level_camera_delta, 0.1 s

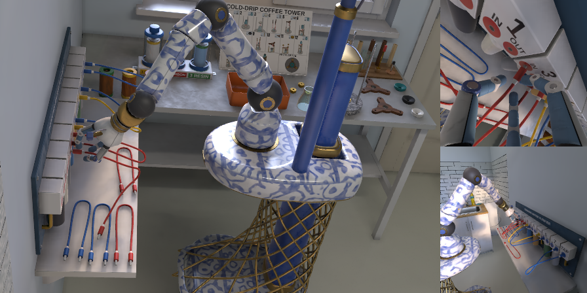R -237 1064 1342, -60 80 10, -27 -32 91, 30, tips 0 -23 147, 20 12 147, -20 12 147. Base. Camera 1253, 9 59 80, 99 -14 0

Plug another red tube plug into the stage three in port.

R499501500510483513499i500499500m500500500 B500500500
